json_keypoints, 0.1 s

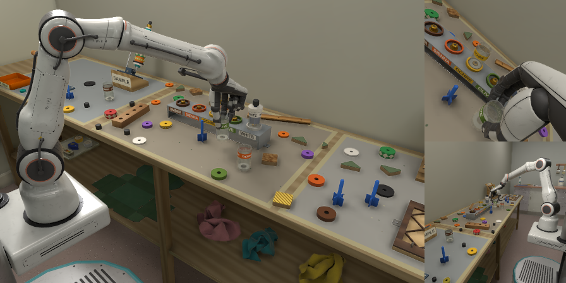R 652 -154 926, 0 0 -100, 96 27 0, 38, tips 21 34 176, 34 93 178, 8 94 177, -14 61 80, -31 59 72. Base. Camera -230 -932 1518, 63 59 -50, 69 -73 1
{"arm": {"points": [652.5, -154.6, 1046.4, 624.3, -162.1, 926.4, 680.5, -146.6, 926.3], "thumb": [20.7, 34.1, 176.4], "index": [34.5, 93.1, 178.3], "middle": [8.5, 94.2, 177.2], "ring": [-14.1, 61.0, 79.7], "little": [-30.9, 59.1, 72.4]}, "base": [0.0, 0.0, 0.000]}

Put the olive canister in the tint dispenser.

{"arm": {"points": [669.9, -148.3, 1075.6, 648.2, -150.6, 955.6, 691.2, -145.4, 955.5], "thumb": [22.7, 48.9, 173.4], "index": [33.2, 85.1, 176.2], "middle": [8.3, 89.5, 175.4], "ring": [-14.2, 60.8, 79.4], "little": [-30.2, 58.6, 72.8]}}
